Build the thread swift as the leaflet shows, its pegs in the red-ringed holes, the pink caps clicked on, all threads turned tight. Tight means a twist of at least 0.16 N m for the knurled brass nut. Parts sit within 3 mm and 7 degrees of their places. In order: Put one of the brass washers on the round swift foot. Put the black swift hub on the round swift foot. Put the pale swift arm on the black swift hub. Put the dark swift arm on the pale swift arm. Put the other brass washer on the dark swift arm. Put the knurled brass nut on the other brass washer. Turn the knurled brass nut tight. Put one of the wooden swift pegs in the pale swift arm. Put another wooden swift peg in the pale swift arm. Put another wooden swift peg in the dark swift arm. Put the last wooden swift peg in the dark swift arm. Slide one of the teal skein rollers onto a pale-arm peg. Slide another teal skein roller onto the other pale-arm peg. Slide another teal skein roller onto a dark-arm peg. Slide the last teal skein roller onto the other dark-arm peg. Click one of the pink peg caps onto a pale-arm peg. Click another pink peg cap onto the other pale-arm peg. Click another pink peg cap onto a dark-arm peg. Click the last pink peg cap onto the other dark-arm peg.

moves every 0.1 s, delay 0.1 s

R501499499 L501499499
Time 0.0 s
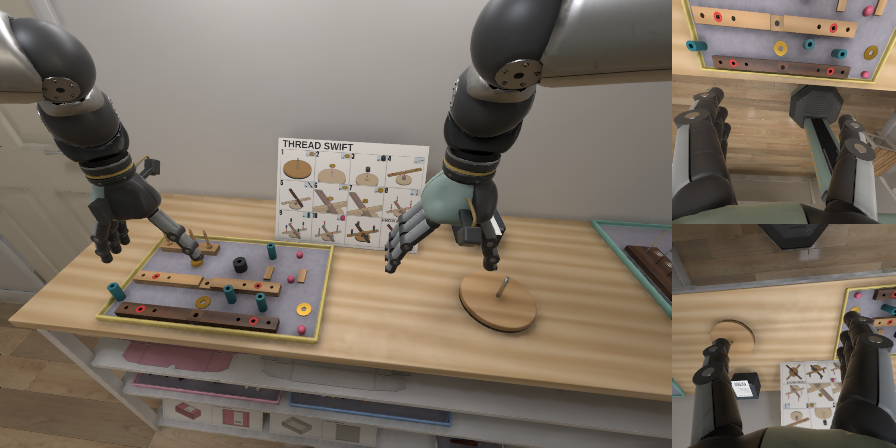C539 R537582329500600500401500511126t500425645i523574647m500574647r477574647e592496279 L418592342499600499599501489126t500576645i523426647m500426647r477426647e384501278

Ri500503499r500503499
Ri500511495r500511495
Ri500517491r500517491
Ri500520489r500520489
R501500498
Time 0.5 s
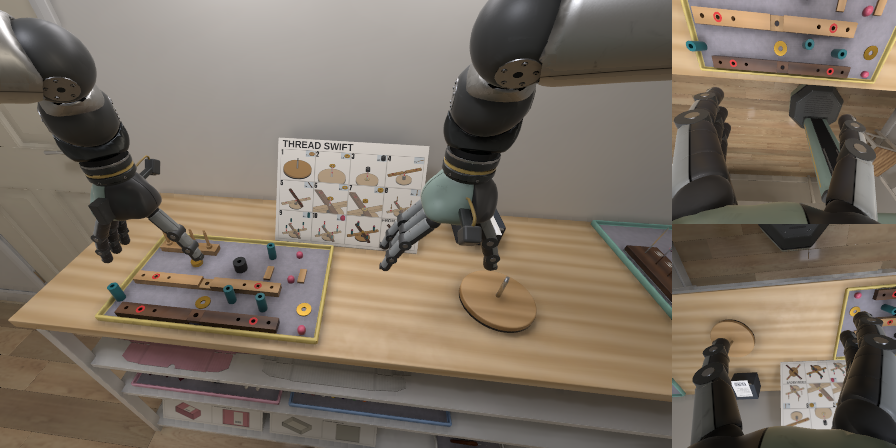C539 R537582329500600500401500511126t500425645i523585641m500574647r477585641e592496279 L418592343500600499599500489126t500576645i523426647m500426647r477426647e384501278

Ri500513491r500513491
hold
hold
R501499501i500504496r500504496 L501498498
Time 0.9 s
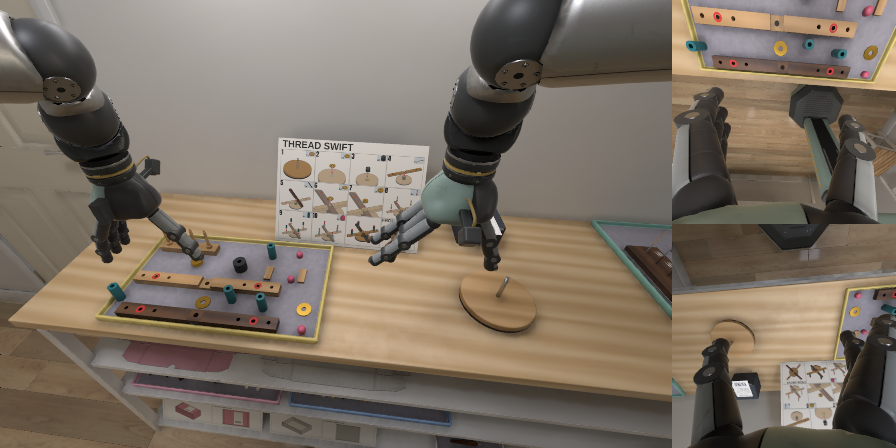C539 R537582329500600500401500511126t500424645i523599632m500574647r477599632e592496279 L418592343500600499599500489126t500576645i523426647m500426647r477426647e384501278

R503496509500504500500t500504500m500496500 L501493498
R505492520500508500500t500507500m500493500 L501488499
R508488534500512500500t500510500m500490500e478493506 L500481499
R510486544500516500500t500511500m500490500e470493508 L500475498
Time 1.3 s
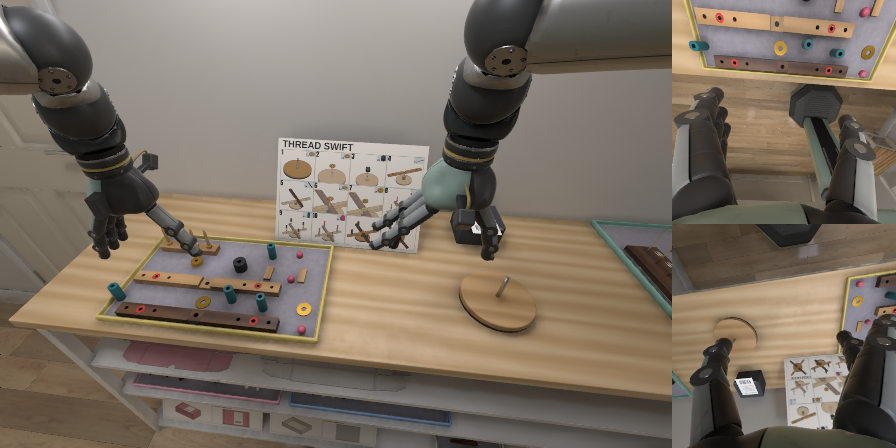C539 R538580336500600499402500519121t500429645i523599632m500568647r477599632e590496280 L418588343500600499599500489126t500576645i523426647m500426647r477426647e384500278

R511484547501517500500t500510500m500489500e468500514 L501468498
R511485544501517500500t500508500m500489500e467506518 L501464498e516481492
R509486538501514500500t500506499m500489499e468507517 L502466498e520478491
R508489530501511500500t500506499m500489499e470508515 L502471498e518483493
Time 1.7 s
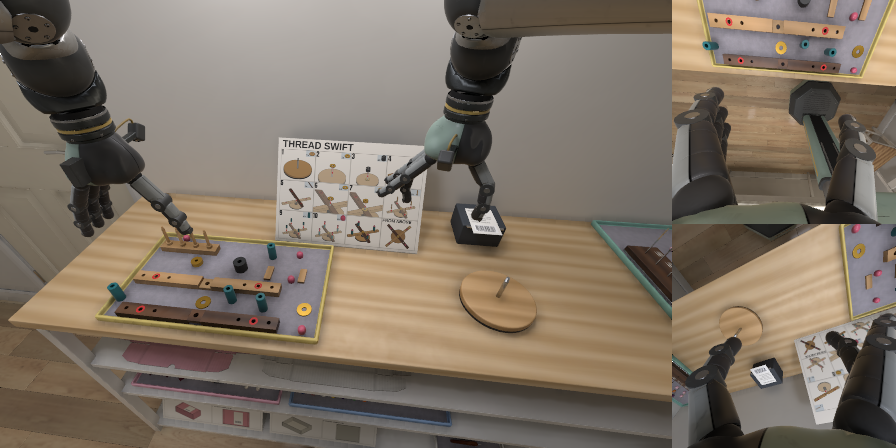C539 R543574356500600499410500543098t500440646i523599633m500555647r477599633e577495285 L418574342500600500599500489126t500576645i523426647m500426647r477426647e388494273

R506493520501507500500t500506500m500489500 L501479498
R503495512501505500500t500507500m500489500 L500486498
R502497505t500508500m500488500 L500492499
Rt500509500m500488500
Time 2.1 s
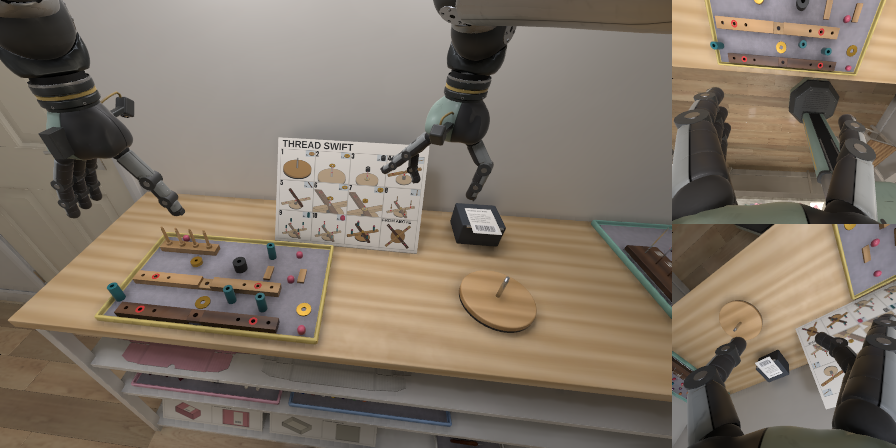C539 R544571365500600500415500552079t500446645i523599633m500543647r477599633e567497290 L418566342500600499599500489126t500576645i523426647m500426647r477426647e393488270

Rt500509500m500488500
Rt500509500m500490500
Rt500509500m500495500
Rt500509500m500496500
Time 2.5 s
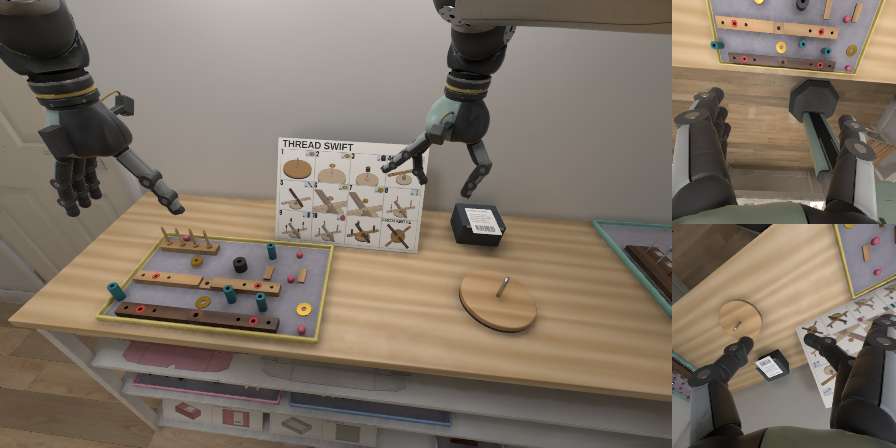C539 R544571365500600500415500552057t500455645i523599633m500530647r477599633e567497290 L418566342500600499599500489126t500576645i523426647m500426647r477426647e394488270

R501499497t500510500m500498500 L502498498
Rt500511500
R502499497t500502499m500496499
Rt500509498i500502498m500484496r500502498 L501499498
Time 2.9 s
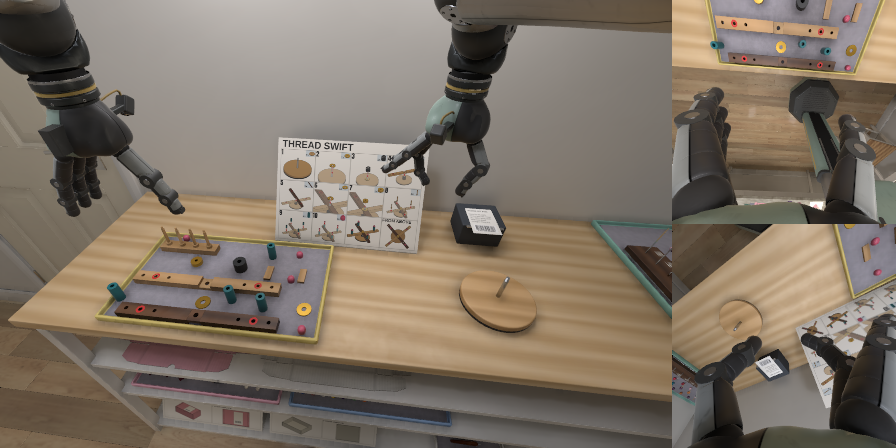C539 R545571365500600500415500552044t500466645i523599633m500528646r477599633e567497290 L418566342500600499599500489126t500576645i523426647m500426647r477426647e394488270

Rt500502499i500504496m500501500r500504496
Rt500503500i500504496m500500501r500504496
Rt500502501i500502498m500508502r500502498 B500503504
B501511515
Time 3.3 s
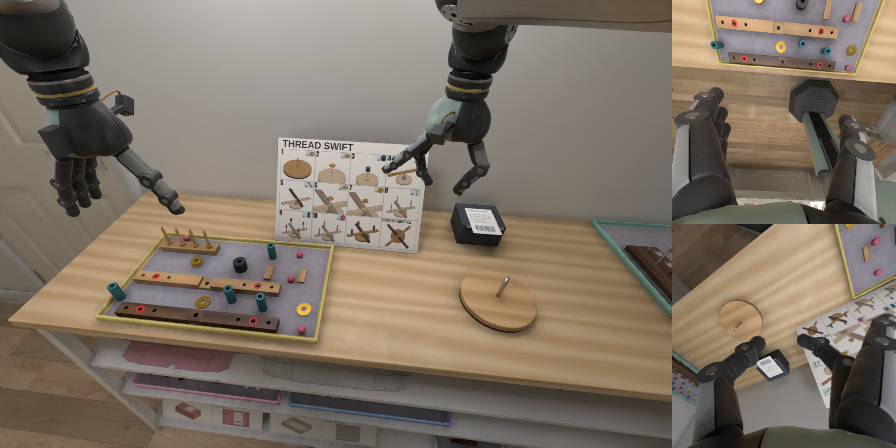C539 R545570365500600500415500552037t500469644i523598633m500524646r477598633e567497290 L418566342499600499599500489126t500576645i523426647m500426647r477426647e394488270

Ri500505496r500505496 B501523529
Rt500501500m500502500 B501534544
B501543556
B501550565
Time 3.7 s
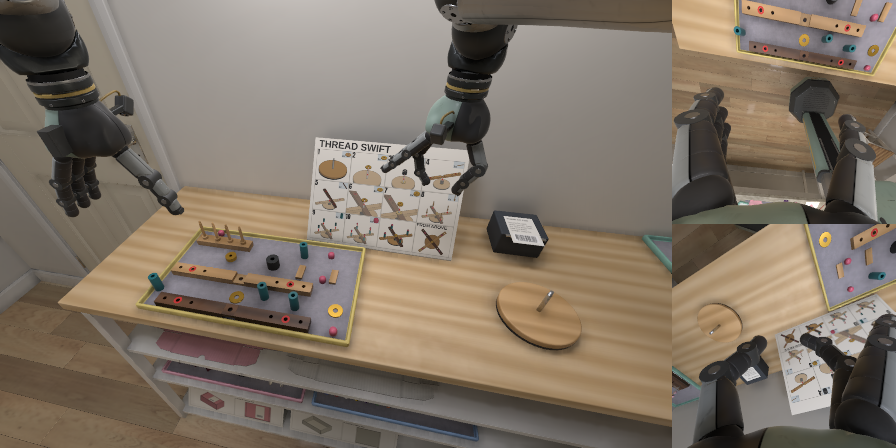C539 R544571365499600500415499552039t500471645i523600632m500527646r477600632e569497288 L417565342499600499599501489126t500576645i523426647m500426647r477426647e395488272

B501553568
B501553569
B501550566
B500545559
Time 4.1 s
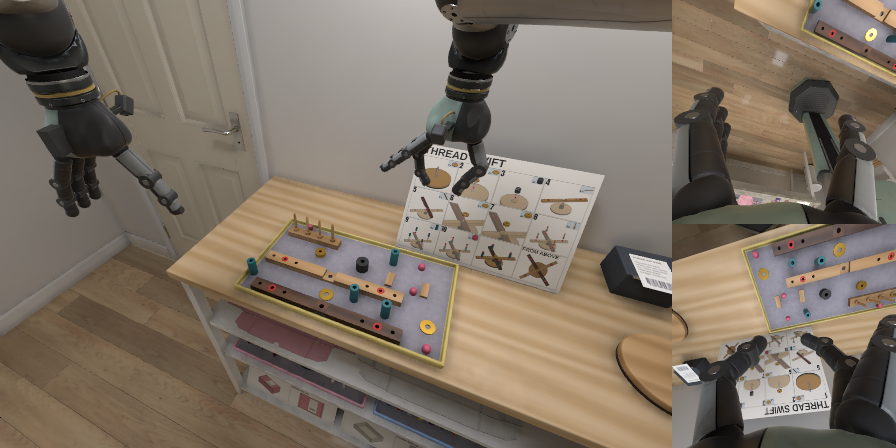C539 R545570364500600500415500552039t500471645i523602630m500527646r477602630e573497287 L418566342500600499599500489126t500576645i523426647m500426647r477426647e398488271

B501537548
B501527535
B501515521
hold
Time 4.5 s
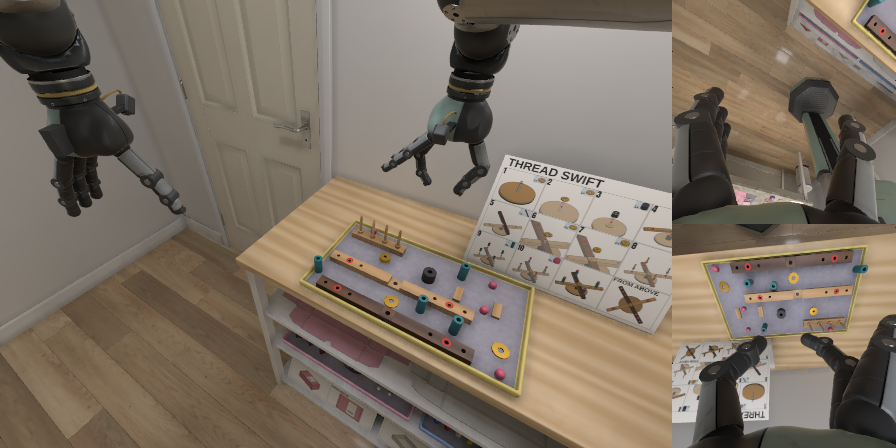C539 R546570365501600500415500552039t500471645i523602630m500527646r477602630e571497289 L419566342500600499599500489126t500576645i523426647m500426647r477426647e397488270

hold
hold
hold
hold
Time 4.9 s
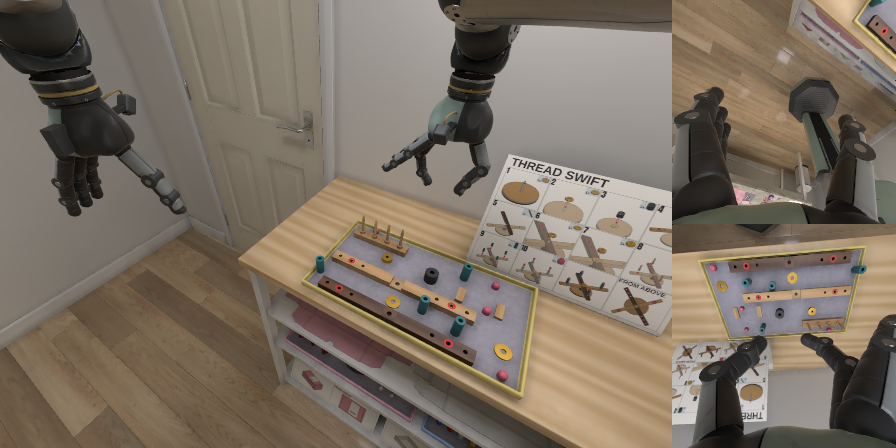C539 R545571365499600500415499552039t500471645i523602630m500527646r477602630e566497290 L418565342499600499599501489126t500576645i523426647m500426647r477426647e393488270

hold
hold
hold
hold
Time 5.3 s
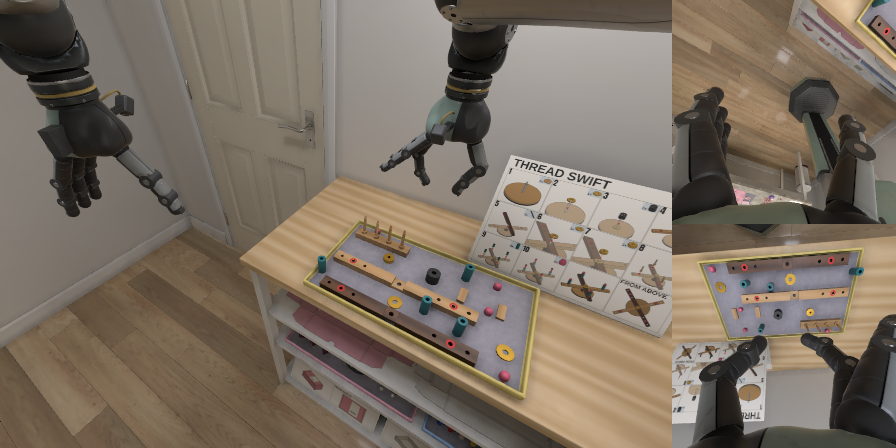C539 R545570365500600500415500552039t500471645i523602630m500527646r477602630e568497290 L418566342500600499599500489126t500576645i523426647m500426647r477426647e394488270

R504498496500498500500
R505498493500495500500
R511509489500490500500
R517523485500484500500
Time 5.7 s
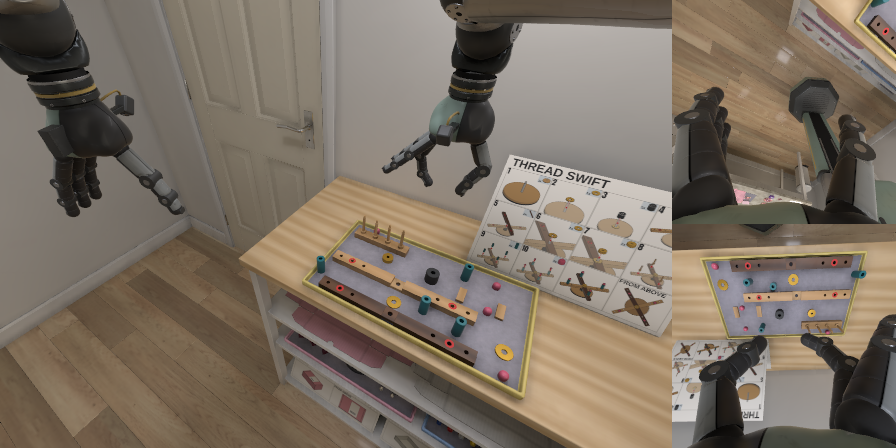C539 R546571363500600500412500547039t500471645i523602630m500527646r477602630e568496289 L418566342500600499599500489126t500576645i523426647m500426647r477426647e394488270

R524536480500479500500
R530544476500475500500 L502499499
R530547474500473501500e547517493
R529547473500472501500e547526496
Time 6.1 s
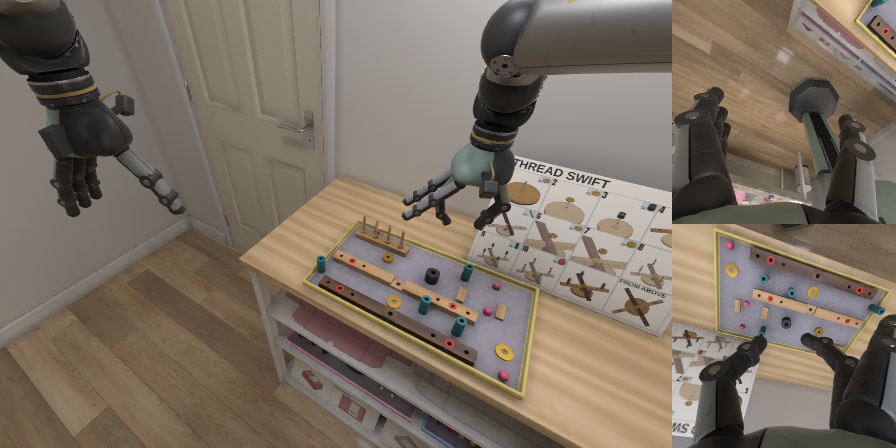C539 R557588355500600500401500515039t500471645i523602630m500527646r477602630e585499286 L418566342500600499599500489126t500576645i523426647m500426647r477426647e394488270

R529547474500472500500e544529496
R530548474500472499500e540530494
R529546474501473500500e538534493
R529547473500473500500e535534491
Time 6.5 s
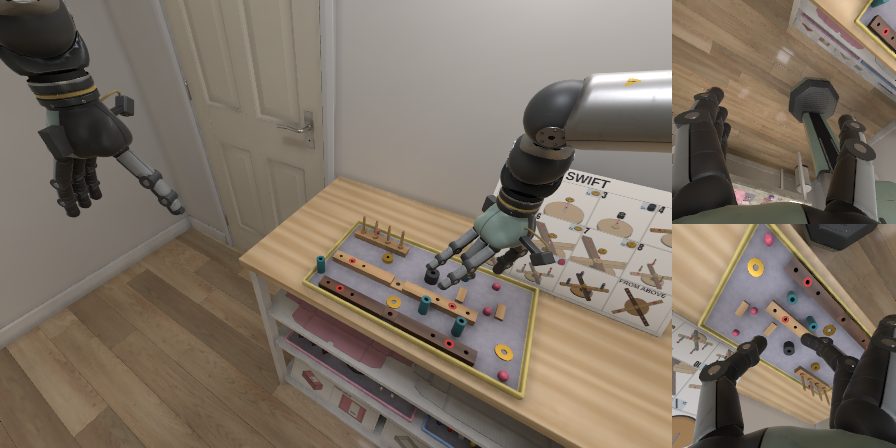C539 R569609344500600500404500472039t500471645i523602630m500527646r477602630e605510283 L418566342500600499599500489126t500576645i523426647m500426647r477426647e393488270

R529546474500473500500e531534490
R527544476500474500500e529535489
R524538479500478500500e524531489
R519530483500482500500e516522491
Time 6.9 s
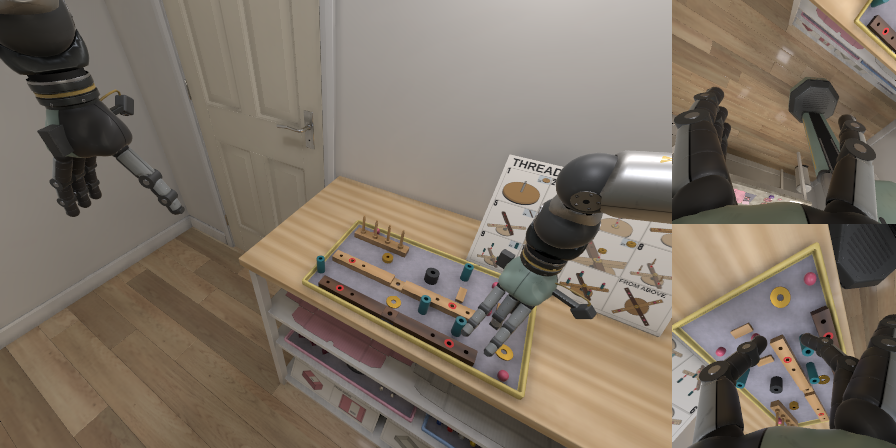C539 R582629333499600500422499437039t500471645i523602630m500527646r477602630e620526278 L418566342499600499599500489126t500576645i523426647m500426647r477426647e393488270

R512520488500487499500e510515494
R507512492501493499500e506512497
R503505496500497500500
R501501498500499500500
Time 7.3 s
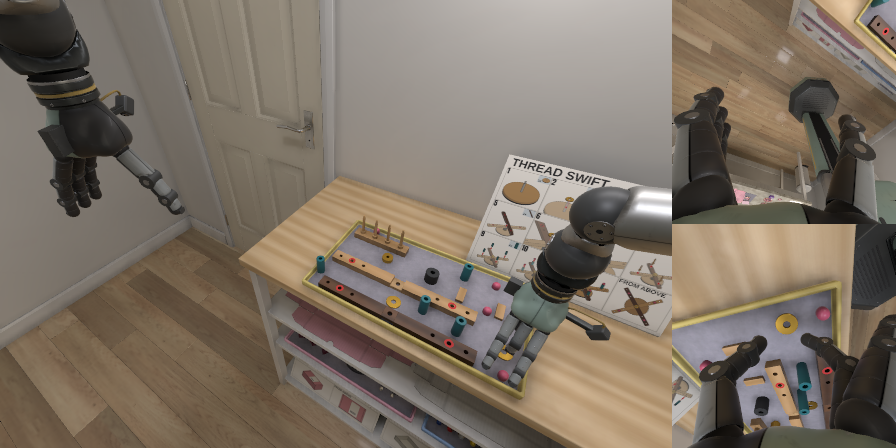C539 R587638329500600500434500425039t500471645i523602630m500527646r477602630e626534274 L418566342499600499599500489126t500576645i523426647m500426647r477426647e393488270

hold
hold
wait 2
R499498500
R498498500
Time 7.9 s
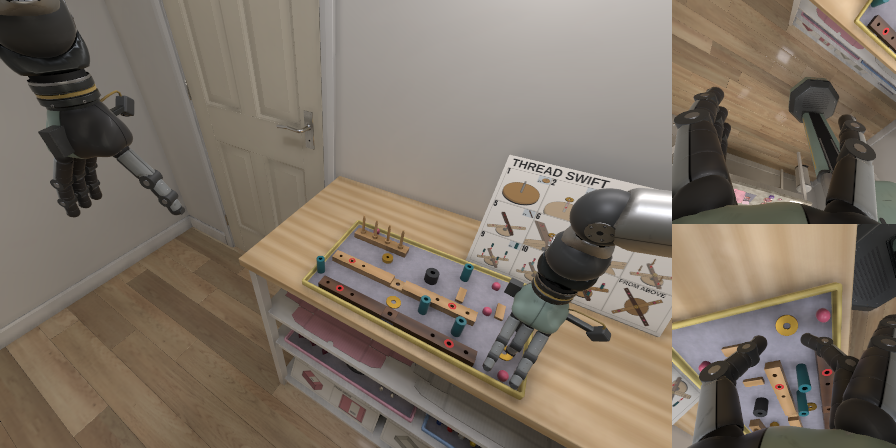C539 R587638329500600500434500425039t500471645i523602630m500527646r477602630e626534274 L418566342499600499599500489126t500576645i523426647m500426647r477426647e393488270

hold
hold
hold
R498506498
R496511497
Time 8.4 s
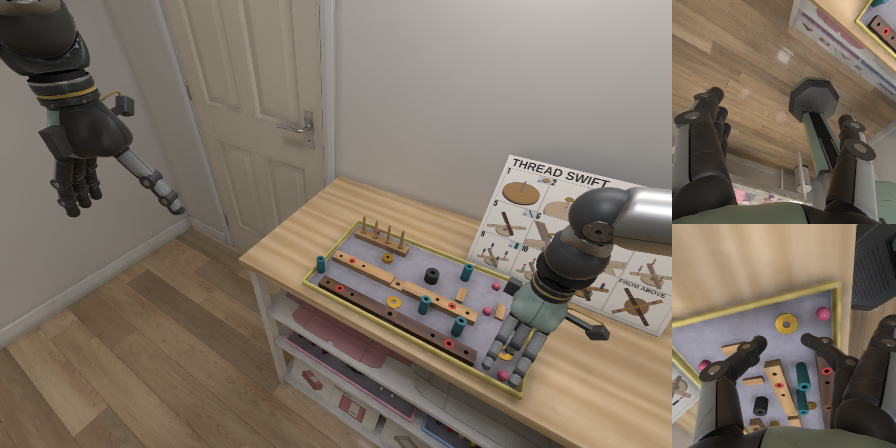C539 R586637329500600500434500425039t500471645i523602630m500527646r477602630e626534274 L418566342499600499599500489126t500576645i523426647m500426647r477426647e393488270

R496511498
R498508499
R500504499
Re500504501
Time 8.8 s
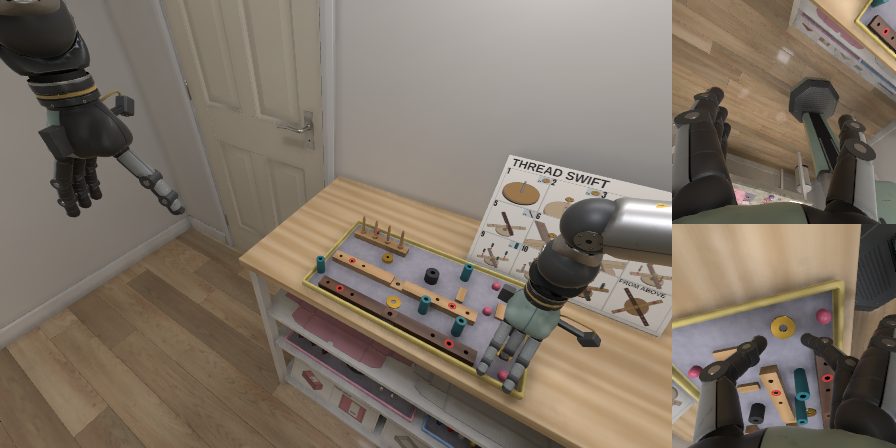C539 R585642328500600500434500425039t500471645i523602630m500527646r477602630e625536276 L418566342499600499599500489126t500576645i523426647m500426647r477426647e393488270

hold
hold
R500508499
R499517499e500514505
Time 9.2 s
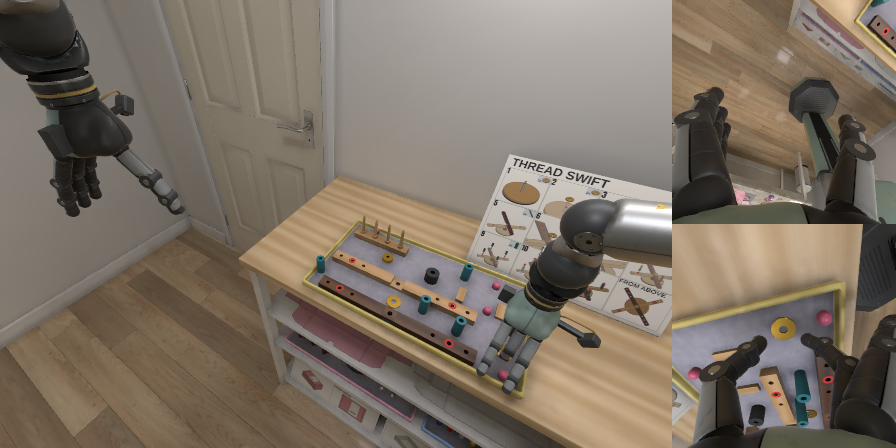C539 R585642328500600500434500425039t500471645i523602630m500527646r477602630e626537276 L418566342499600499599500489126t500576645i523426647m500426647r477426647e393488270

R500517499e501517504
R500511499e501512502
R500505498
R500504498
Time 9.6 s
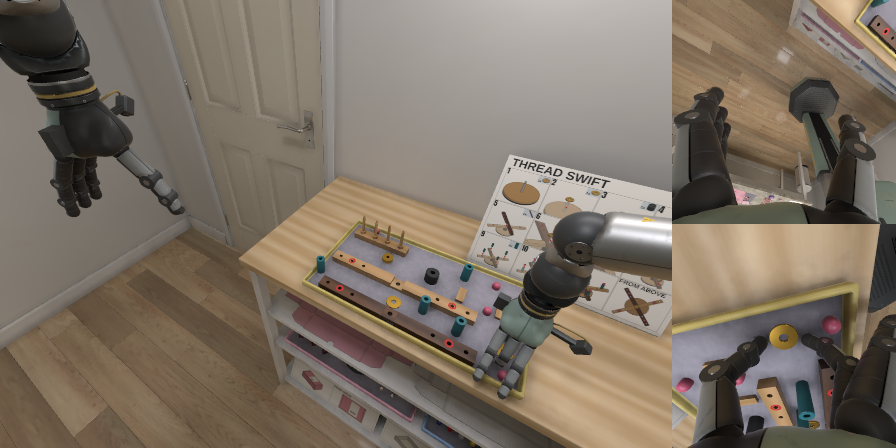C539 R585648329500600500434500425039t500471645i523602630m500528646r477602630e626542277 L418566342499600499599500489126t500576645i523426647m500426647r477426647e393488270

hold
Rm500500501
Rt500501500
R500503498t500505501m500496501
R500502498t500508500m500492500
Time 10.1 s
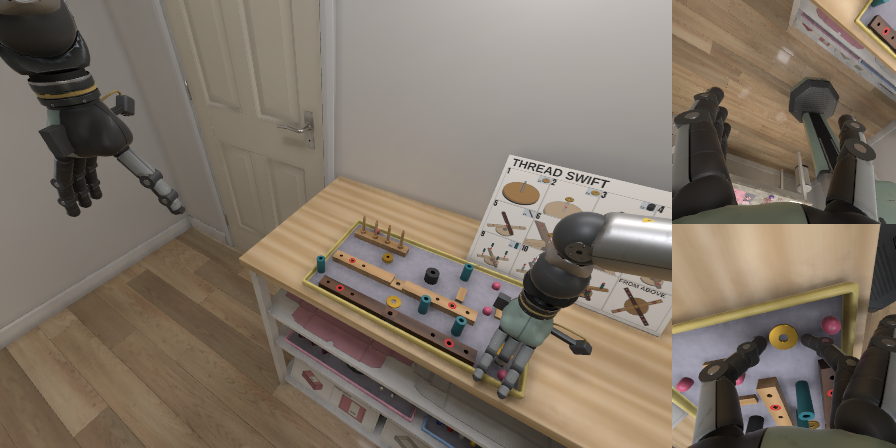C539 R585648329500600501434501425039t500471645i523602630m500527646r477602630e626542277 L418566342499600499599500489126t500576645i523426647m500426647r477426647e394488271

Rt500512500m500489500
Rt500512500m500488500
Rt500506498m500494498
Rt500505498i500498501m500494497r500498501
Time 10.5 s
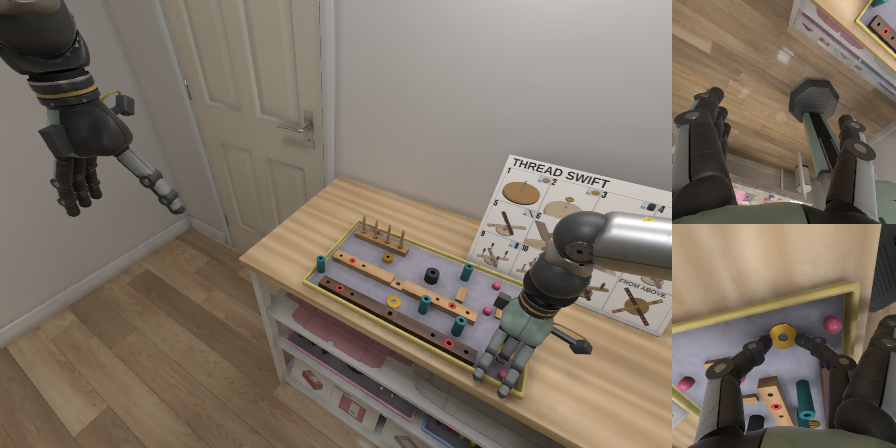C539 R585648329500600501434501425025t500478646i523602630m500520647r477602630e626542277 L418566342499600499599500489126t500576645i523426647m500426647r477426647e394488270

Rt500508498i500497503m500491497r500497503
Ri500497503m500491498r500497503
Rt500509498i500498501m500491498r500498501
Rt500508498i500498502m500490498r500498502
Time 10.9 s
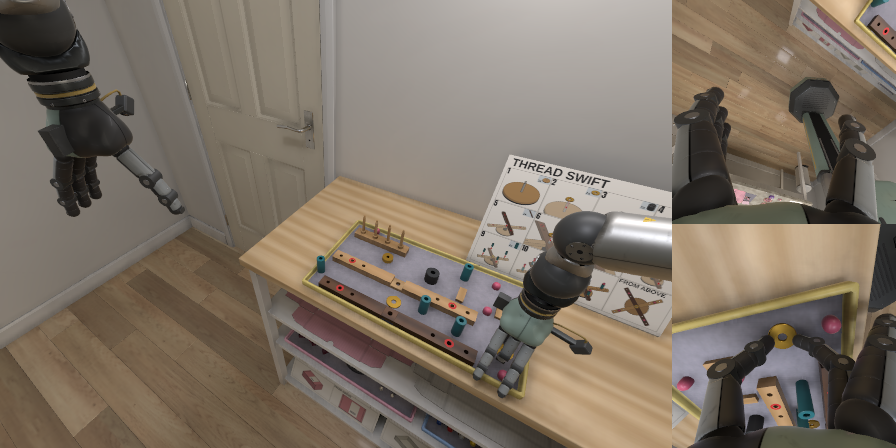C539 R585648329500600501434501425018t500481644i523598633m500517645r477598633e627542277 L418566342499600499599500489126t500576645i523426647m500426647r477426647e394488271

Rt500507498i500497502m500489497r500497502
Ri500499501m500488496r500499501
R501499498t500508497i500498501m500487495r500498501
R501494498t500509497i500496503m500486495r500496503
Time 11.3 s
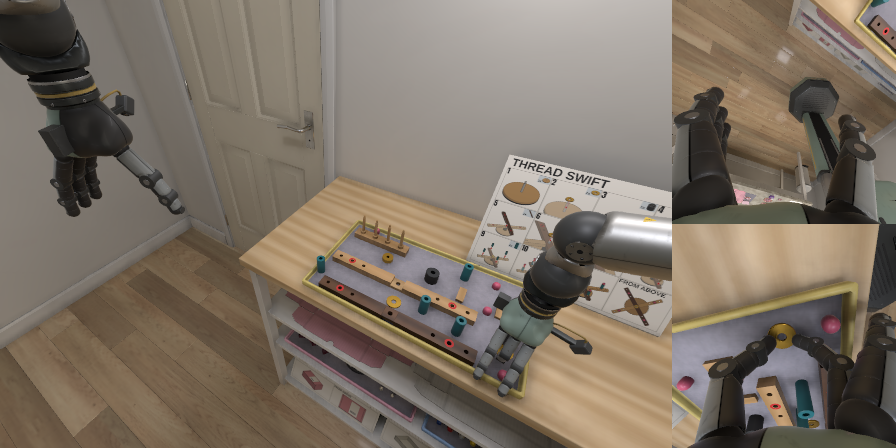C539 R585648329500600501434501425017t500482644i523594636m500517646r477594636e627542277 L418566342499600499599500489126t500576645i523426647m500426647r477426647e394488271

R504488499500502501500t500510496m500485494
R509482500500505500500t500511496i500495503m500483493r500495503
R520480502500510500500
R531479504500515500500
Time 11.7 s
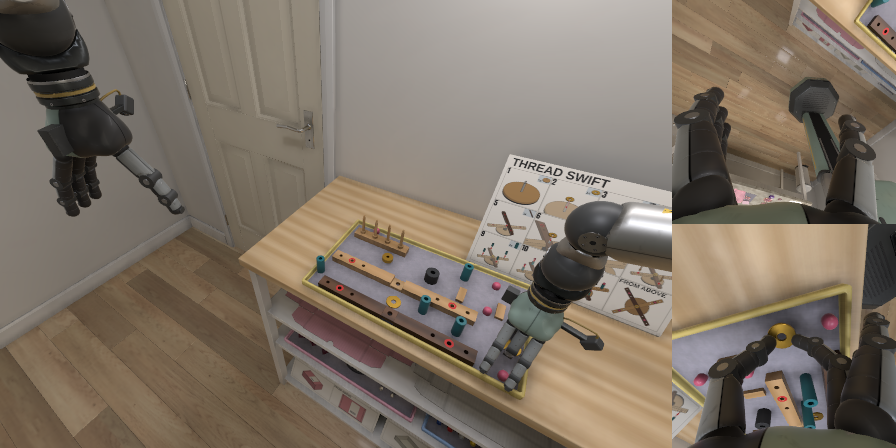C539 R588642329500600500430500428017t500482644i523589640m500516646r477589640e628541274 L418566342499600499599501489126t500576645i523426647m500426647r477426647e393488270

R543477505500520500500i500495503r500495503
R550474506500523500500i500494503r500494503
R552472507500525500500e505493488
R549472506499524500500e502491492
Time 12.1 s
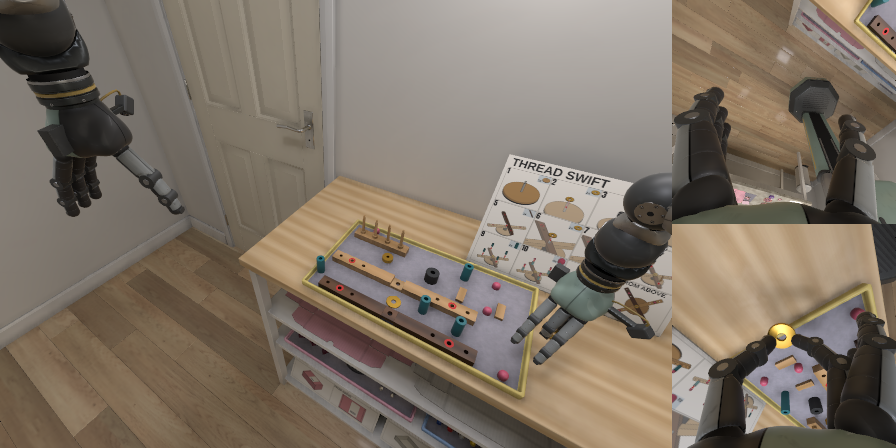C539 R608632332499600500411500454017t500482644i523584643m500516646r477584643e632539266 L418566342499600499599500489126t500576645i523426647m500426647r477426647e393488270

R542476505499520500500i500496502r500496502e500493497
R533481504500516499500
R522487503500512499500
R514491501500507499500e497494503
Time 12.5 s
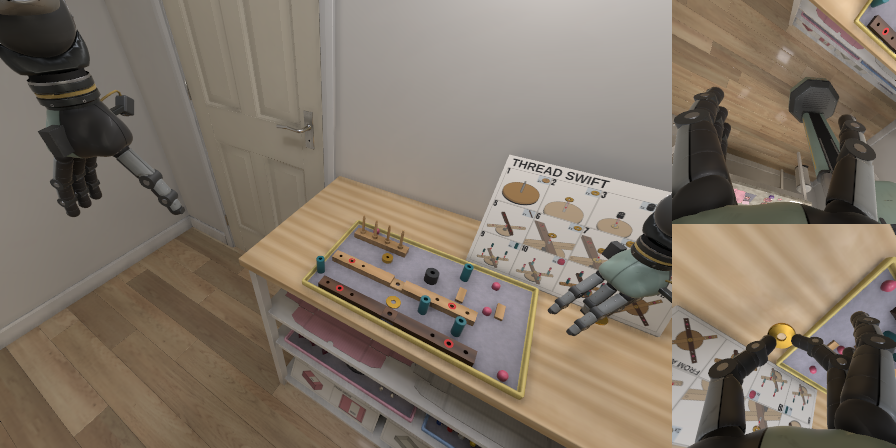C539 R625623334499600500402499481017t500482644i523580645m500516646r477579645e633536263 L418566342499600499599501489126t500576645i523426647m500426647r477426647e393488270

R506495500500503499500
hold
R499499499
hold
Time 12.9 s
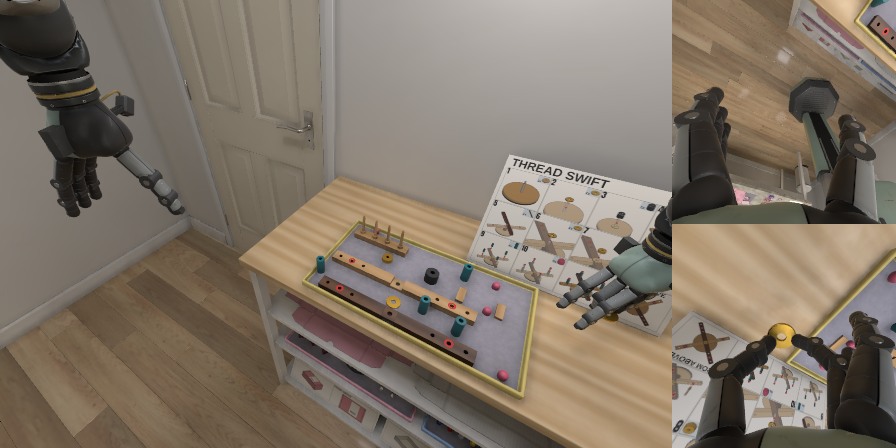C539 R628621335500600500401500485017t500482644i523579645m500516646r477579645e633535263 L418566342499600499599501489126t500576645i523426647m500426647r477426647e393488270

B500500499
B499496490
B497488474
B494481457
R505502497501500501500 B493476445
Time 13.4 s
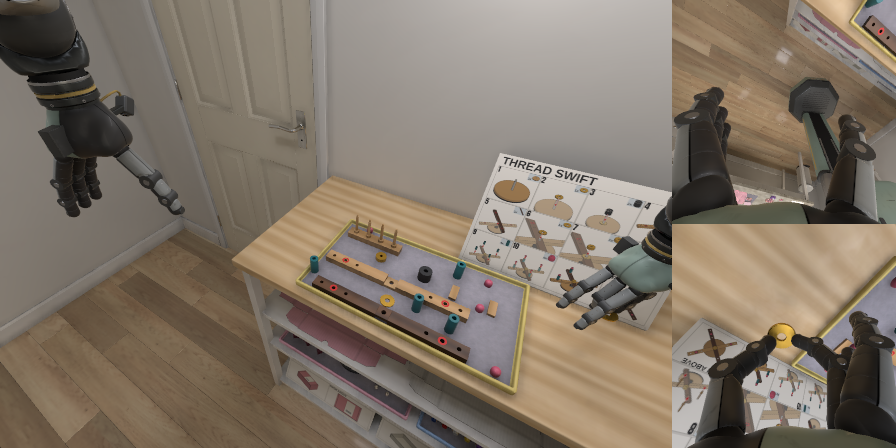C539 R628621334501600500401501485017t500482644i523579645m500516646r477579645e635535262 L418567342500600499599500489126t500576645i523426647m500426647r477426647e395488270

B492475441
B493476443
B494480453
B496486468
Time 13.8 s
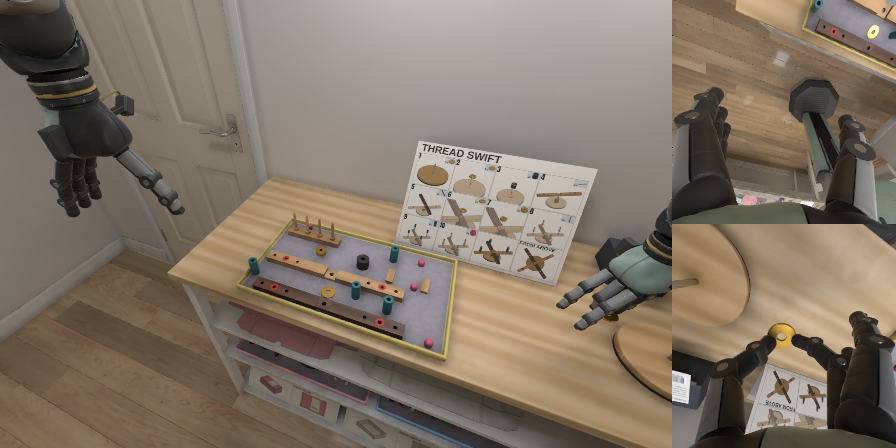C539 R627622334499600500401499485017t500482644i523579645m500516646r477579645e632535262 L418565342499600499599501489126t500576645i523426647m500426647r477426647e392488270

B498494486
hold
hold
hold
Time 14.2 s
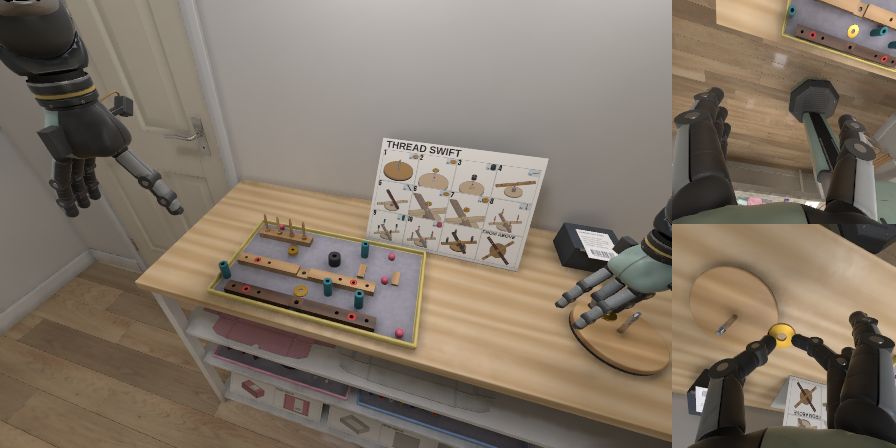C539 R627621335499600501401500485017t500482644i523579645m500516646r477579645e632535263 L417566342499600499599501489126t500576645i523426647m500426647r477426647e392488271

hold
hold
hold
hold
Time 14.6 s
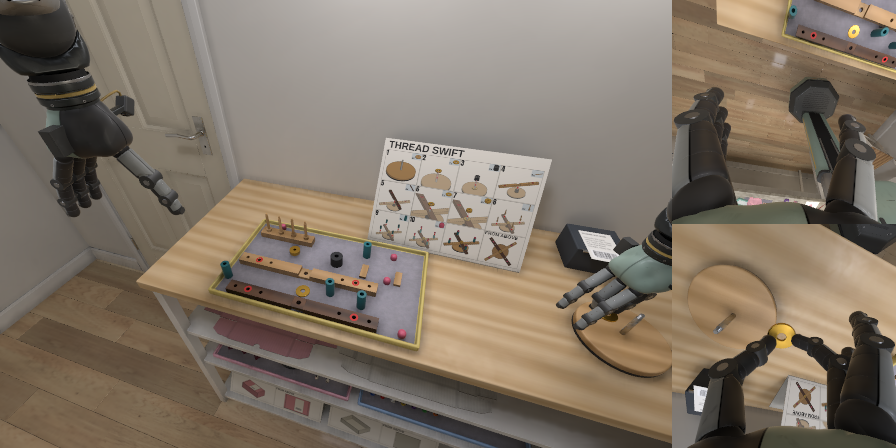C539 R628622335500600500401500485017t500482644i523579645m500516646r477579645e633535262 L418566342499600499599501489126t500576645i523426647m500426647r477426647e393488270

hold
R511500501
R526501503501500500500
R538503504502500500500
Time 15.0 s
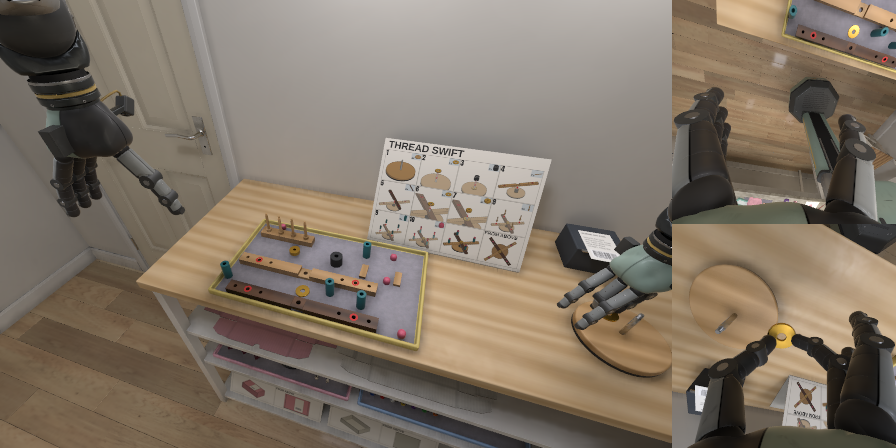C539 R630622335500600500401500485017t500482644i523579645m500516646r477579645e633535263 L418566342499600499599500489126t500576645i523426647m500426647r477426647e394488270

R543503504502500500500
R538502504502500499500
R528502504502500499500
R515504502
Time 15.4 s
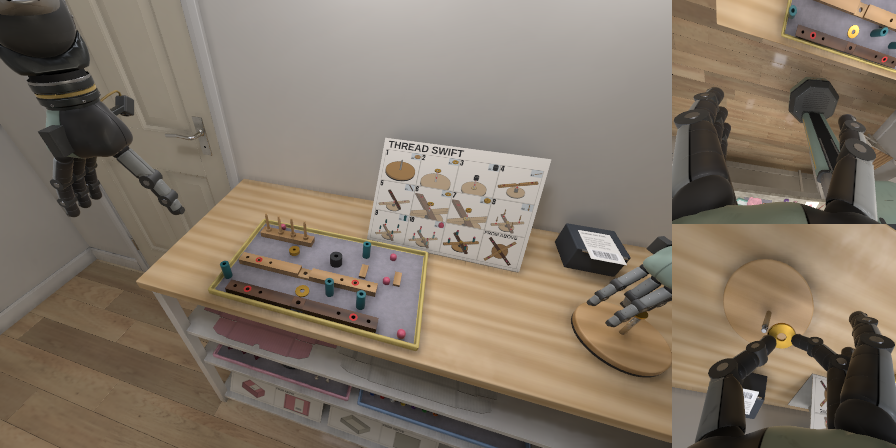C539 R647623337499600503401500485017t500482644i523579645m500516646r477579645e632537264 L418566342499600499599501489126t500576645i523426647m500426647r477426647e393488270

R504506499
R500504498
hold
hold
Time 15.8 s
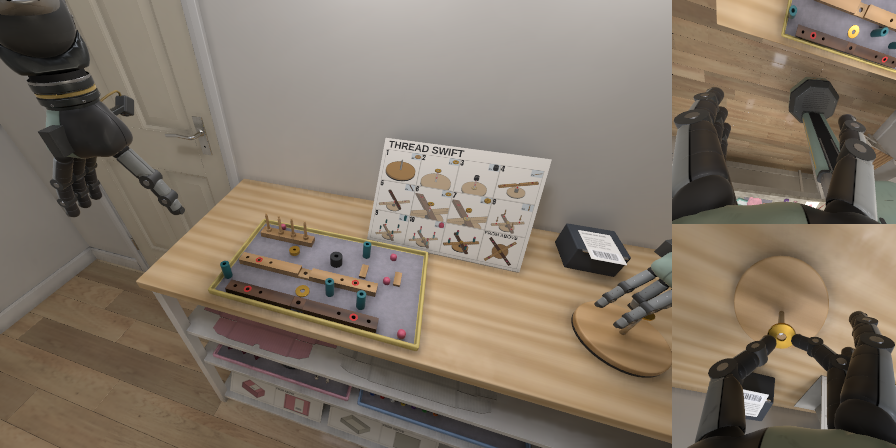C539 R651626338500600503401500485017t500482644i523579645m500516646r477579645e632538265 L418566342499600499599501489126t500576645i523426647m500426647r477426647e393488270

hold
R499500499
R499501498
R499504498
R499506499
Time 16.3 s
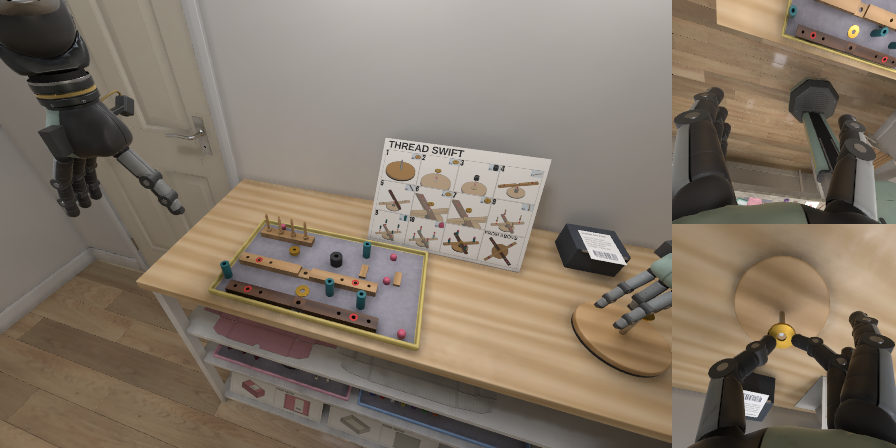C539 R651626338500600504401500485017t500482644i523579645m500516646r477579645e632539265 L418566342499600499599501489126t500576645i523426647m500426647r477426647e393488270

R499506499
R499506499
R499505499
R499503499
